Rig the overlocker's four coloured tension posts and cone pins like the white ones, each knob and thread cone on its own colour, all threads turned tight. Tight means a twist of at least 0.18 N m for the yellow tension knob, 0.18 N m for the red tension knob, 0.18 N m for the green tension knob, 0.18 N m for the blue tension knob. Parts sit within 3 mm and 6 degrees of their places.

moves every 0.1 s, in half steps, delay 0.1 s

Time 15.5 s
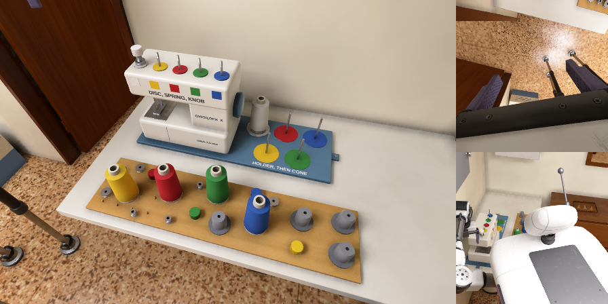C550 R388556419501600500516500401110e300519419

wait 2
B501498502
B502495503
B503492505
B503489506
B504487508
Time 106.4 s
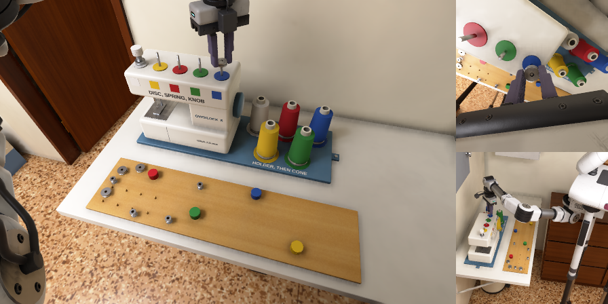C550 R493582384500600500589500546023e414527339

R500534500
R500528500
R500518500
R500508500
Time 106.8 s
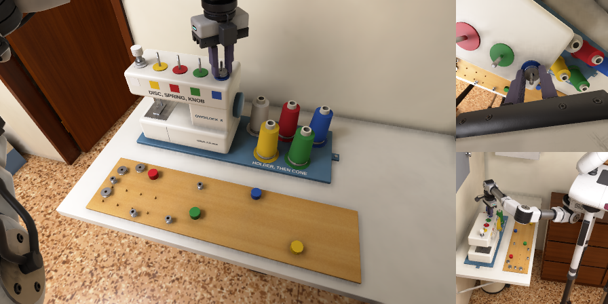C550 R493588384500600500589500546023e414529340

R500502500
hold
hold
R500502500500500500512
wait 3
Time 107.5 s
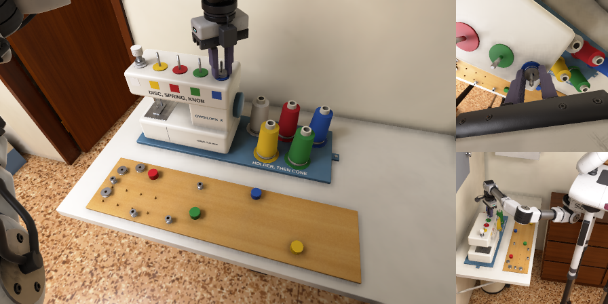C550 R493588384500600500589500546025e414529340

hold
hold
R500488500
R500466500
R500444500
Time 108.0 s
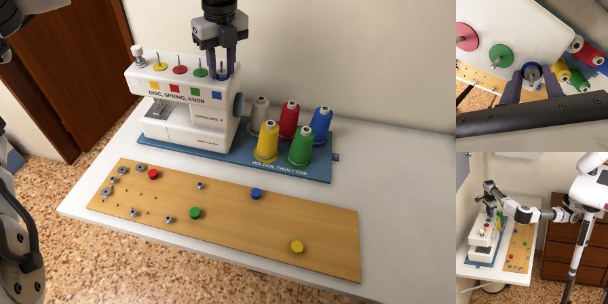C550 R493587384500600500589500546035e414529340

R500428498e507464491
R494438485e499462486
R488460463500498500500
R477498438500496500500
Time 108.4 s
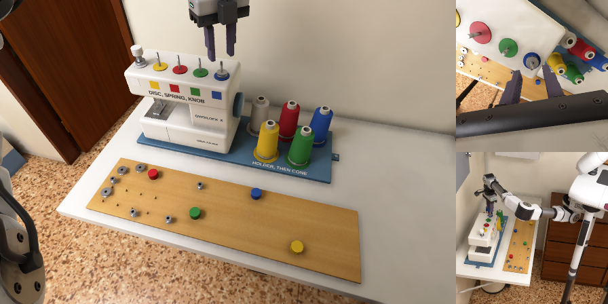C550 R492575383500600500589500546035e414523338

R469528419500492500500
R466552409500490502500e439506472
R468566411498490502500e445508474
R471578417498492500497e451516477
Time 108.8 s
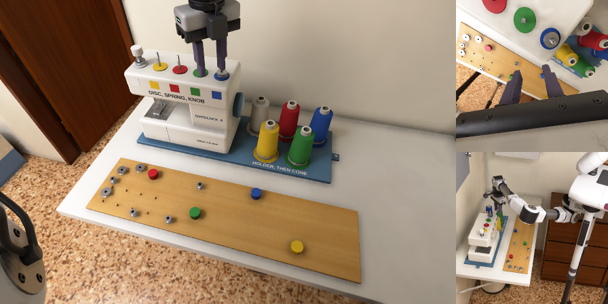C550 R487578368500600501586500551035e404522333

R474586424498492500500e456526483
R477592432500492500500e463530488
R480596440500490500500e475532495
R481602450500490500497e478538498
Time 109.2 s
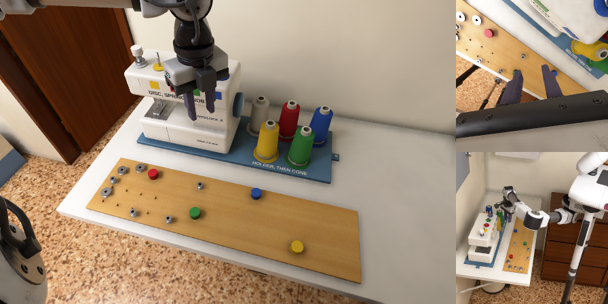C550 R482595353500600500583500555032e395526329

R483606458498490500500e484544504
R488608467498492500497e491550509
R492610477500492500500e497554512
R494600485500492500500e503554514
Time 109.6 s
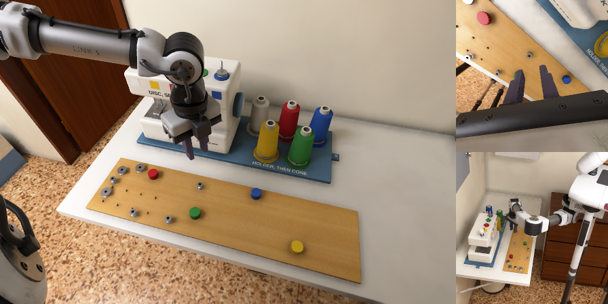C550 R478616344500600500579500561026e392535330

R497580492500494500500e505542512
R500554498500496500500e503532508
R500532500e500518504
R500516500e500510502
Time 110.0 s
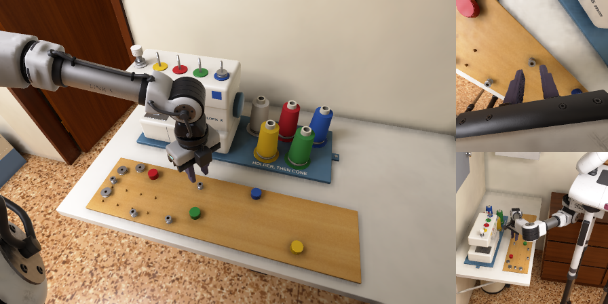C550 R478633341500600500577500564026e393544332

hold
hold
hold
hold
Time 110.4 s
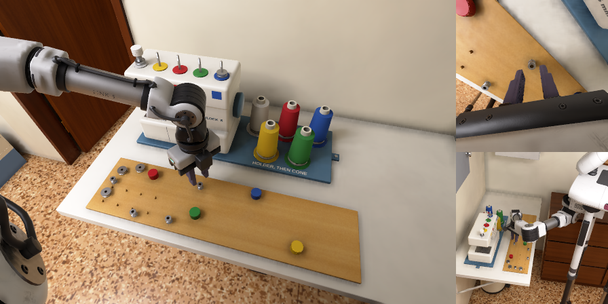C550 R478635341500600500577500564026e393545333

R500516500
R500530500
R500542500
R500540502500500500497
R500528500e502510504
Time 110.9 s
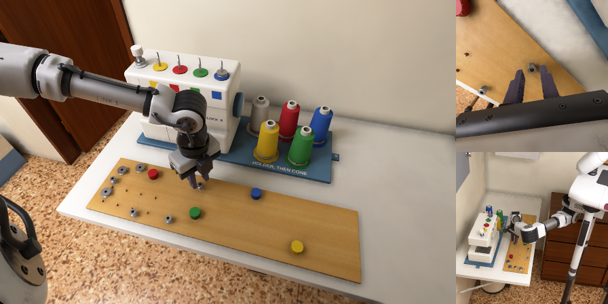C550 R478640341500600500577500564026e394548333

R500514500
hold
R500502500500498500497
hold
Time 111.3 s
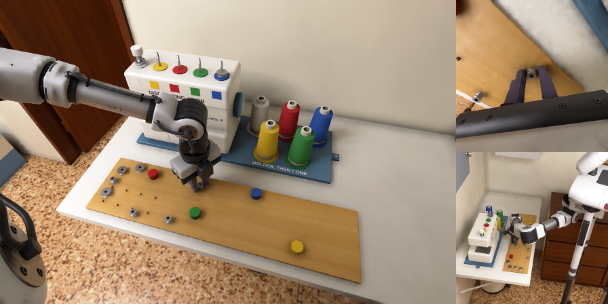C550 R478644341500600500577500564023e395550334

R500500500500500500497
hold
R500498500500500500497
hold
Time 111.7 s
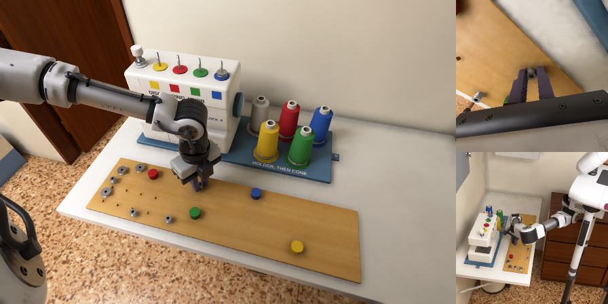C550 R478644341500600500576500564015e395550334

R498500500500500500497
hold
hold
R502476500
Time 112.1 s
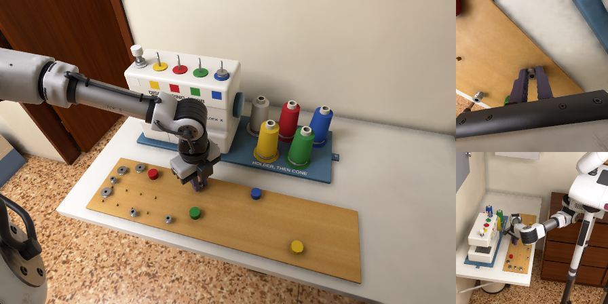C550 R478644341500600500576500565015e395550334

R502450500500500500497
R500418500e491450489
R500398500e490436485
R503384506500498500500e492432483
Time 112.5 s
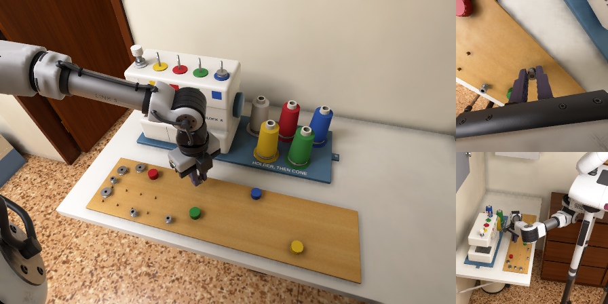C550 R478635341500600500576500565015e393545333

R505382514500496500500e492438483
R509384525500494500500e501444486
R512388537500492500500e507448489
R517392546500490500500e514452495
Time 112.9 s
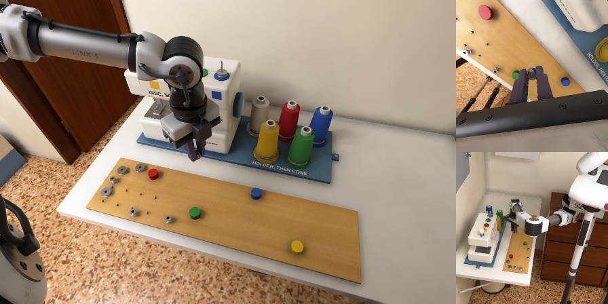C550 R479609345500600500574500567015e392530329

R522396556500488500500e526458503
R525402566500490500500e531470511
R528410575500490500500e537498524
R529420583500490500500e543506530
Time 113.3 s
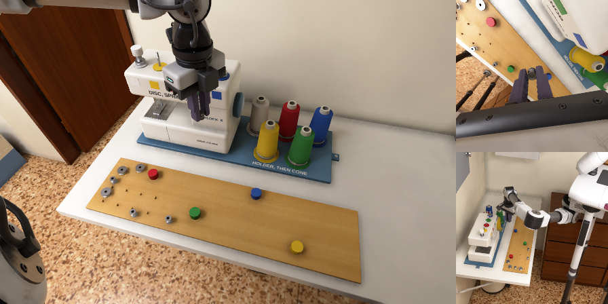C550 R482591355500600500570500572015e396524329

R532428589500490500500e553496529
R534440593500490500500e563486528
R534452593500490500500e565486525
R526474576502492500500
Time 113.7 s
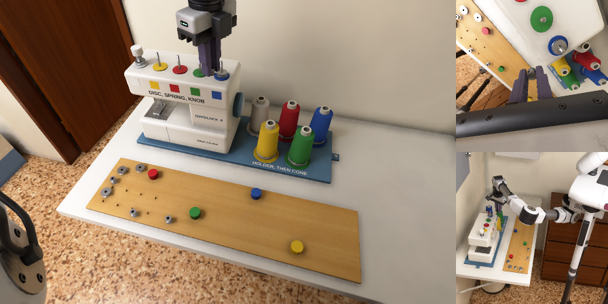C550 R489574375500600499564501577015e410523336

R518492554502494500500
R507508527
R503514510
R500512502
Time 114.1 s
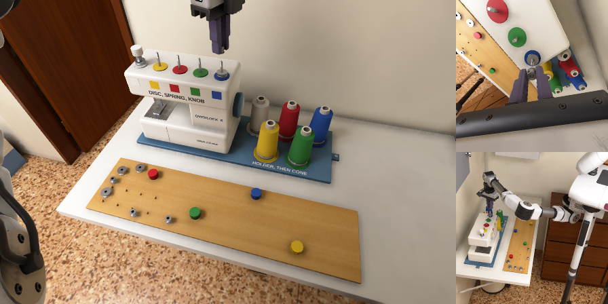C550 R492573384500600499561500579015e415523339

hold
hold
hold
R498512498
R498522498
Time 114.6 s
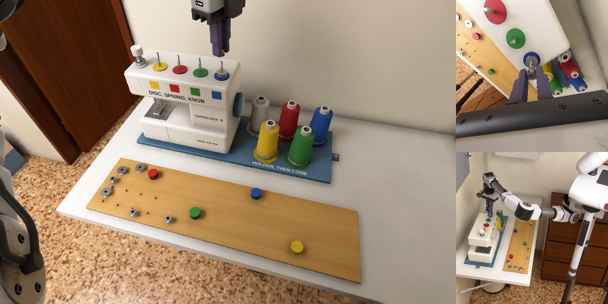C550 R493574384500600500561500579015e415524339

R500528498
R502524500
R500528500
R500532500
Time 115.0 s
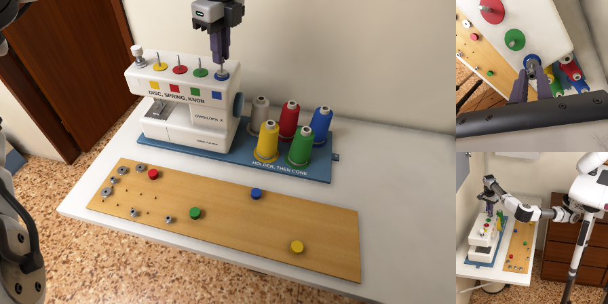C550 R492579384500600500561500579015e414526339

R498530500e496506500
R500520500e498502500
R500508500
hold
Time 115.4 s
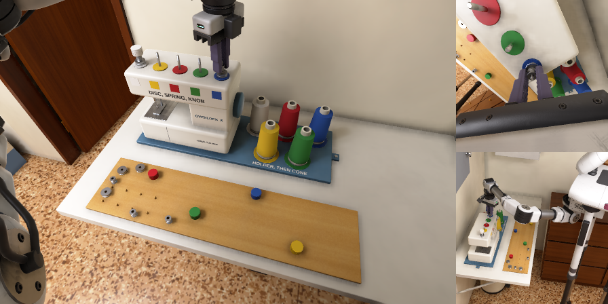C550 R492585384500600500561500579015e414528340

hold
hold
R500500500500500500511
hold
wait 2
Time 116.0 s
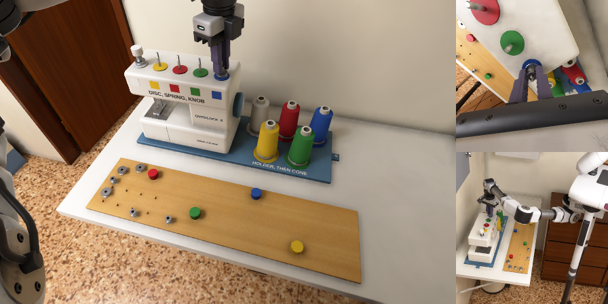C550 R492585384500600500561500579016e414528340

hold
hold
R500488500
R500466500
R503440494
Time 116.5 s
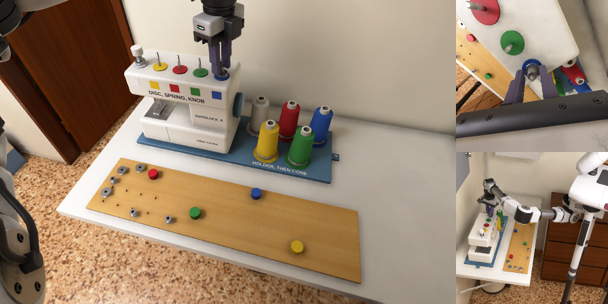C550 R492584384500600500561500579026e414528340

R506418485e507462489
R515428468500504500500e507460487
R523464449500506500500
R529514433500506500500
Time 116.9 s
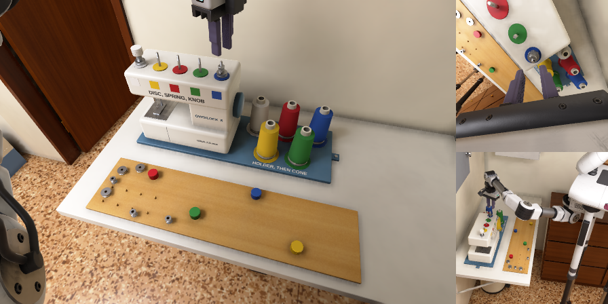C550 R494570381500600500562500579026e415522338

R532554424500506500500
R532578424500506500500e497524508
R531590428498506500500e505526512
R529594433498506500511
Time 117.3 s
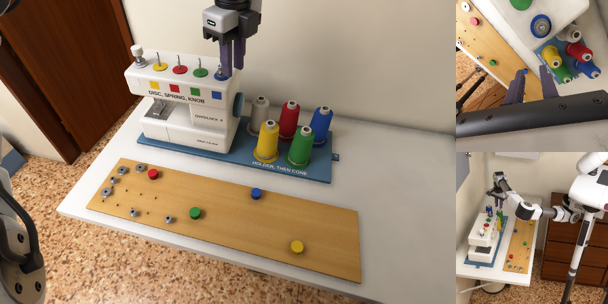C550 R500578367500600501565499576026e414523338

R527596435500506500500
R526598439500506500500
R526600441500506500500e522540518
R526600443500506500500e526540517
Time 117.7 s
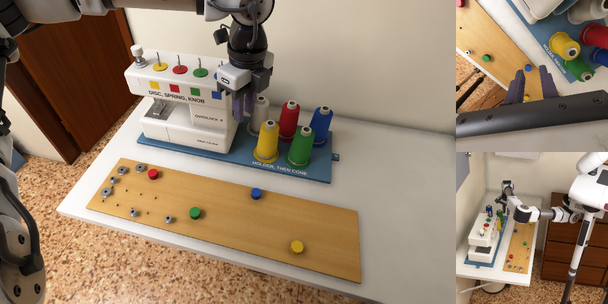C550 R506600352500600500569500573031e418533342

R524600443500506500500e528542517
R524602445500506498500e532548517
R523600449500508498500e538552516
R520588458e532546513
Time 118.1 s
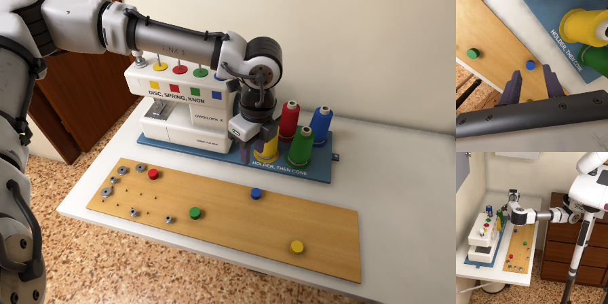C550 R511621341500600500572500570037e424542346

R513570468500504500500
R506548483
R503528494500502500500
R502514500
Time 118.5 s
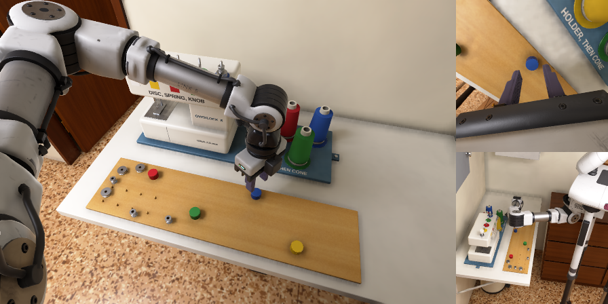C550 R514633335500600500574500568037e428547347

R500506500
hold
hold
R500516500
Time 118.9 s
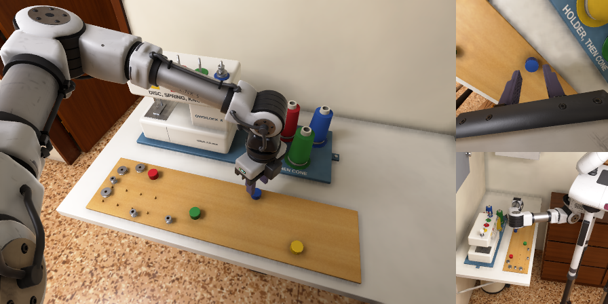C550 R514635335500600500574500567037e428549347

R500532500
R500544500
R500542500500500500493e508518503
R500530500
